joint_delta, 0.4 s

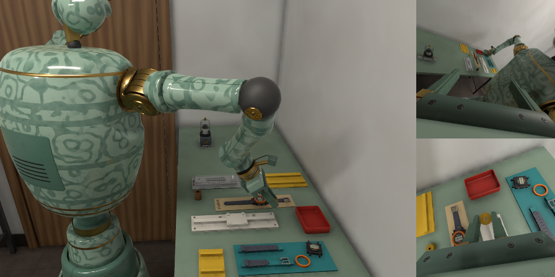R joints 41 103 -94 130 35 -75 -22, 220 -566 882, 22 -57 -79, -93 -37 0, 25. L joints 36 64 -7 118 -68 94 -55, 350 212 1220, -12 -95 -30, -92 -1 39, 110. Torso joints 360. Base. Camera -622 -736 1499, 82 38 -43, 43 -90 0

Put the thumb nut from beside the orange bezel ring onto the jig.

R532354569536651265553493 L499500500500500500500500
